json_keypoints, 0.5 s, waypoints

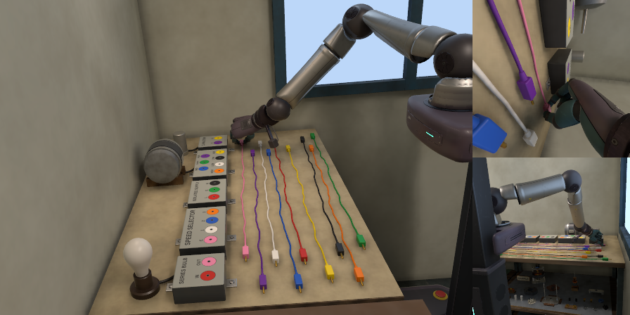R 576 -455 15, 5 -73 -68, 100 7 -1, 2, tips 15 34 124, 16 58 125, 6 44 73, -10 40 65, -21 39 59. Base. Camera 600 985 580, 0 -92 -40, -100 3 -8
{"arm": {"points": [570.4, -367.6, 96.9, 565.6, -456.1, 15.3, 587.3, -454.5, 15.2], "thumb": [15.3, 34.0, 124.3], "index": [16.3, 57.8, 125.5], "middle": [6.2, 43.8, 73.1], "ring": [-10.0, 40.1, 64.8], "little": [-21.4, 39.1, 58.7]}, "base": [0.0, 0.0, 0.000]}

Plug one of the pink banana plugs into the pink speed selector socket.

{"arm": {"points": [571.6, -354.4, 121.2, 567.1, -439.9, 36.5, 587.1, -438.8, 36.7], "thumb": [18.3, 63.0, 111.3], "index": [21.1, 29.5, 111.2], "middle": [6.3, 44.0, 67.3], "ring": [-9.9, 40.1, 59.5], "little": [-20.5, 39.6, 55.1]}, "base": [-0.2, 0.1, 0.000]}
